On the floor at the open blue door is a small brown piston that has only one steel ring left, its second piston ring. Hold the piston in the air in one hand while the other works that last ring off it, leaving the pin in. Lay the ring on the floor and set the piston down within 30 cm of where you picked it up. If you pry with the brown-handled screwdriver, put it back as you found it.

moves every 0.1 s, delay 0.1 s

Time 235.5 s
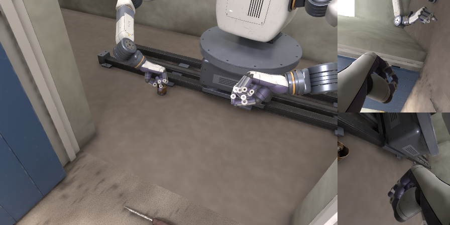C542 R491652462520594471595490531000t521544580i517548625m506544574r490541567l478539560e457580538 L547607380432568473565539435000t515454616i518447620m506465576r490457556l478458551e674579390

R497505537522519503500e504498524
R498504534521518503500e504496523
R499502531519517503500e504495520
R499501528517516503500e504495517
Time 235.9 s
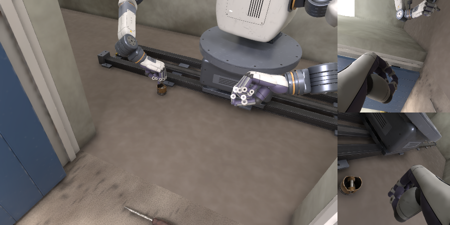C542 R490655478511599497599489501000t521544580i517548624m506544574r490541567l478539560e459578548 L547607380432568473565539435000t515454616i518447620m506465576r490457556l478458551e674579390

R500500525515514503500e504496516
R500500522513513502500e504497514
R500500519512511502500e504498513
R500499514509509502500
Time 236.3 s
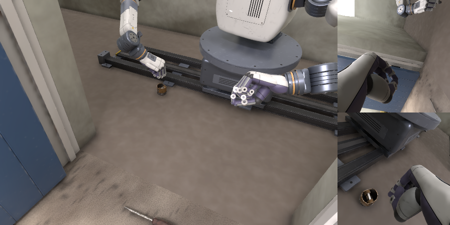C542 R489655488508598516598495479000t521544580i517548625m506544574r490541567l478539560e461576555 L547607380432568473565539435000t515454616i518447620m506465576r490457556l478458551e674579390

R501499511507506502500
R500500508505504501500
R500500505503503501500
hold
